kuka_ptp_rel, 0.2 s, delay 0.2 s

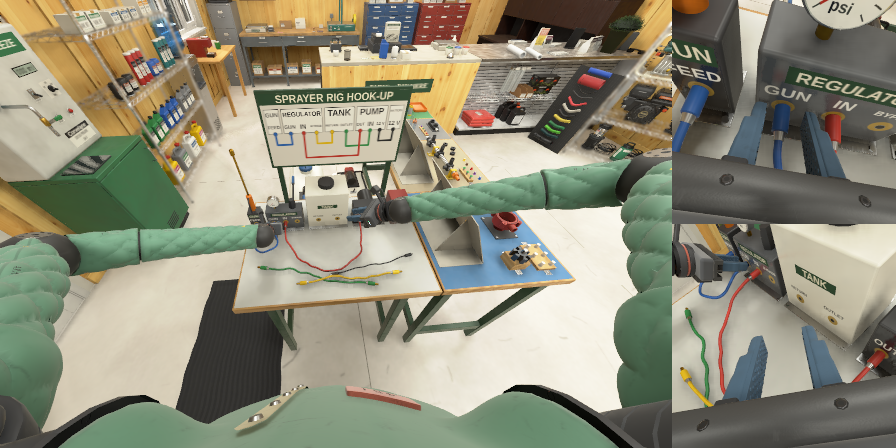R joints 86 48 -120 111 7 -10 -109, 746 -81 208, 44 72 -54, 85 -52 0, 34. L joints 61 48 -100 100 0 -54 -81, 831 270 66, 80 6 -59, 7 -100 0, 34. Torso joints 928. Base. Head -1 48. Camera 145 -2 835, 66 -1 -75, -2 -100 0

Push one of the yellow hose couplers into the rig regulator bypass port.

R: PTP_REL {A1 -1.19, A2 -2.39, A3 -0.79, A4 0.21, A5 -1.95, A6 2.24, A7 -1.34}
L: PTP_REL {A1 2.22, A2 1.51, A3 -0.74, A4 4.46, A5 0.49, A6 -0.54, A7 -1.63}
